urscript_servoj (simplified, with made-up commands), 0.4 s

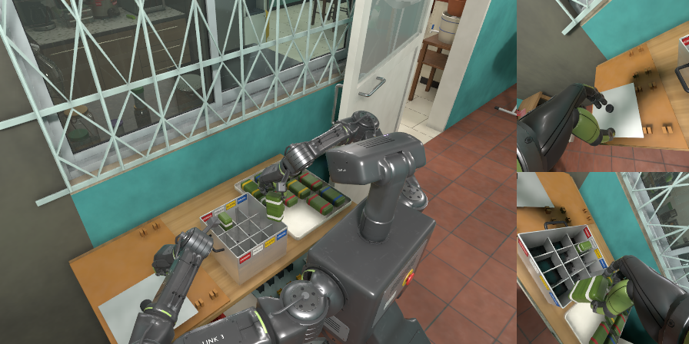R joints 102 39 -86 127 69 -92 66, 413 -108 269, -1 -21 -98, 95 29 -8, 33, tips 15 14 124, 15 79 125, 6 45 62, -10 42 56, -22 41 51. L joints 94 71 -91 132 56 -83 79, 432 283 218, 1 0 -100, -96 -28 -2, 50, tips 15 -14 124, 24 -79 125, 7 -79 125, -10 -40 66, -22 -39 60. Torso joints 338. Base. Camera -184 574 1089, 55 -56 -62, -72 -70 -1
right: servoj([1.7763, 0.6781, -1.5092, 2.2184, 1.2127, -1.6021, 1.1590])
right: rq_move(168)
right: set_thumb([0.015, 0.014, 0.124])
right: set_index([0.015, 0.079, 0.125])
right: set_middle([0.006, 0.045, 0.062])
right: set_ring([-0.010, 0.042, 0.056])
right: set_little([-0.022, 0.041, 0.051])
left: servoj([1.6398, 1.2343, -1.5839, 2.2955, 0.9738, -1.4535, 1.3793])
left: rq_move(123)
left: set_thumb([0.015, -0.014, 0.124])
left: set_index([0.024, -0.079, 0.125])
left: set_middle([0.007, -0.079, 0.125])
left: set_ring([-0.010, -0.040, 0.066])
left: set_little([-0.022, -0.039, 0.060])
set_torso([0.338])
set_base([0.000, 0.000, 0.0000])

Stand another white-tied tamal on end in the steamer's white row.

right: servoj([1.8391, 0.3553, -1.5796, 1.9929, 1.2889, -1.7381, 1.5198])
right: rq_move(208)
right: set_thumb([0.015, 0.022, 0.124])
right: set_index([0.016, 0.070, 0.124])
right: set_ring([-0.011, 0.043, 0.056])
right: set_little([-0.021, 0.041, 0.051])
left: servoj([1.6419, 1.2358, -1.5820, 2.2972, 0.9771, -1.4547, 1.3785])
left: set_little([-0.021, -0.039, 0.059])
set_torso([0.337])
set_base([0.000, 0.000, -0.0001])
